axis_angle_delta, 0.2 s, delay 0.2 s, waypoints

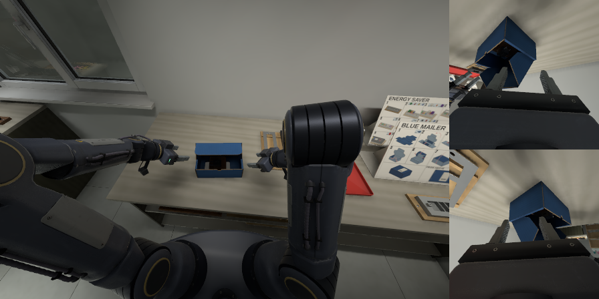R 467 -142 937, 49 49 -72, -75 66 -6, 64. L 467 196 990, 52 -45 -72, 70 72 5, 71. Base. Head 0 50. Camera 49 0 1515, 64 0 -77, 0 -100 0

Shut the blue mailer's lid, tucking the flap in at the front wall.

right position: 1.1 0.3 -0.3; rotation: -0.31 0.36 0.88 18.1; gripper: 6.0
left position: 0.7 -0.4 2.9; rotation: 0.43 0.43 -0.79 17.4; gripper: 7.2
base: 0.0 0.0 0.0
head: 0.7 -0.3
